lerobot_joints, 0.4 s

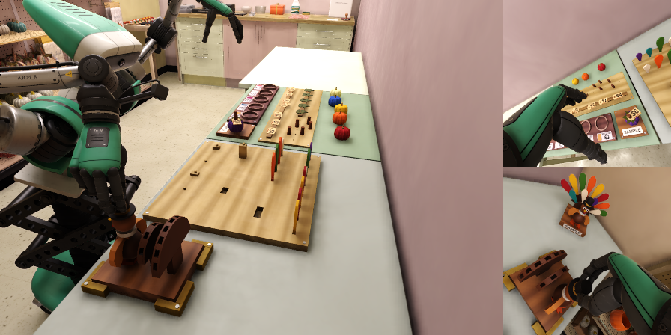R joints 57 134 -17 121 97 -94 91, 373 -492 151, -1 1 -100, 14 -99 -1, 22, tips 16 29 124, 24 65 125, 7 65 125, -10 43 56, -22 42 51. L joints 155 47 -82 91 95 -104 45, 520 197 312, 0 0 -100, -100 0 0, 96, tips 15 12 123, 21 -106 124, 4 -106 125, -13 -107 122, -28 -104 102. Torso joints 85. Base. Camera 600 -956 502, 2 86 -52, 100 -1 2
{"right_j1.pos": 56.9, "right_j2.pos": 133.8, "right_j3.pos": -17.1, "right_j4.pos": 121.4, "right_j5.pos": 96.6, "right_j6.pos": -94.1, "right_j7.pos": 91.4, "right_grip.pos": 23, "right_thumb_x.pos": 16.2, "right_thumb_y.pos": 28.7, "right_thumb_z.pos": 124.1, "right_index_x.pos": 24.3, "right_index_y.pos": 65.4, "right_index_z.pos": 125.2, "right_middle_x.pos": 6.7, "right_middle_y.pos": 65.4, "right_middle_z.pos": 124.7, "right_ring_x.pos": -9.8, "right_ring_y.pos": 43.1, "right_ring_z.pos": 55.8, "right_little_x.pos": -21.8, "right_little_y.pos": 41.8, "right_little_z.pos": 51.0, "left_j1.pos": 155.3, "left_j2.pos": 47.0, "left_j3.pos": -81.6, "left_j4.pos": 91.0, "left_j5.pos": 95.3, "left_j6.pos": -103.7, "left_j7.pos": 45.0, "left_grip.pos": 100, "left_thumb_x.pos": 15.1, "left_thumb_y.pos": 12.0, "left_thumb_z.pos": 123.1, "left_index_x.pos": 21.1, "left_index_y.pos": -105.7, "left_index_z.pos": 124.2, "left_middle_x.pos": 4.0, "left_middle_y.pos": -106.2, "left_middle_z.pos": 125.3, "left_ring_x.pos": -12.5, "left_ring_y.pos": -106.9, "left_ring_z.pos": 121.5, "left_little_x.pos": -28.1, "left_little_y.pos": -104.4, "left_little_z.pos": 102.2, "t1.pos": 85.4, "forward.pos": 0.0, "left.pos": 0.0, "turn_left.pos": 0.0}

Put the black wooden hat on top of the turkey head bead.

{"right_j1.pos": 43.9, "right_j2.pos": 136.0, "right_j3.pos": -10.8, "right_j4.pos": 115.2, "right_j5.pos": 101.8, "right_j6.pos": -102.4, "right_j7.pos": 111.2, "right_grip.pos": 26, "right_thumb_x.pos": 15.3, "right_thumb_y.pos": 28.0, "right_thumb_z.pos": 123.8, "right_index_x.pos": 24.4, "right_index_y.pos": 67.7, "right_index_z.pos": 125.0, "right_middle_x.pos": 6.5, "right_middle_y.pos": 67.7, "right_middle_z.pos": 124.6, "right_ring_x.pos": -10.0, "right_ring_y.pos": 42.5, "right_ring_z.pos": 56.0, "right_little_x.pos": -21.4, "right_little_y.pos": 41.8, "right_little_z.pos": 51.0, "left_j1.pos": 155.3, "left_j2.pos": 47.0, "left_j3.pos": -81.6, "left_j4.pos": 91.0, "left_j5.pos": 95.3, "left_j6.pos": -103.7, "left_j7.pos": 45.0, "left_grip.pos": 100, "left_thumb_x.pos": 15.1, "left_thumb_y.pos": 12.0, "left_thumb_z.pos": 123.1, "left_index_x.pos": 21.1, "left_index_y.pos": -105.7, "left_index_z.pos": 124.2, "left_middle_x.pos": 4.0, "left_middle_y.pos": -106.2, "left_middle_z.pos": 125.3, "left_ring_x.pos": -12.5, "left_ring_y.pos": -106.9, "left_ring_z.pos": 121.5, "left_little_x.pos": -28.1, "left_little_y.pos": -104.4, "left_little_z.pos": 102.2, "t1.pos": 85.4, "forward.pos": 0.1, "left.pos": 0.1, "turn_left.pos": 0.0}
